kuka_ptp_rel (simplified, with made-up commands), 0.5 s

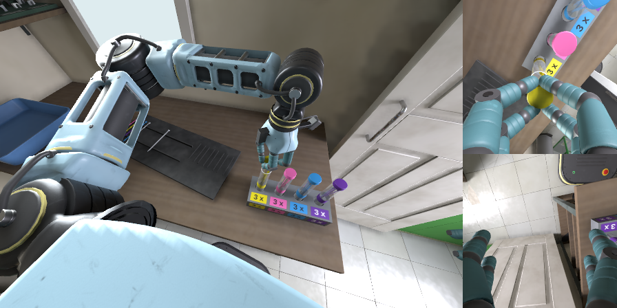R joints 24 125 -17 126 -58 80 110, 327 -386 250, 0 0 -100, 0 100 0, 112, tips 19 -66 131, 19 66 131, -19 66 131, -19 -66 131. L joints 103 28 -88 113 -76 93 -53, 372 40 222, 0 0 -100, -75 -66 0, 0, tips 20 6 129, 19 -9 129, -19 -7 129, -19 10 130. Torso joints 653. Base. Head 26 53. Camera 119 30 564, 53 26 -80, 44 -90 0

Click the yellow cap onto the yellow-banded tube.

R: PTP_REL {A1 -0.01, A2 -0.04, A3 -0.08, A4 -0.08, A5 -0.03, A6 -0.01, A7 -0.09}
L: PTP_REL {A1 -0.08, A2 -0.09, A3 0.03, A4 -0.07, A5 0.00, A6 0.02, A7 -0.20}
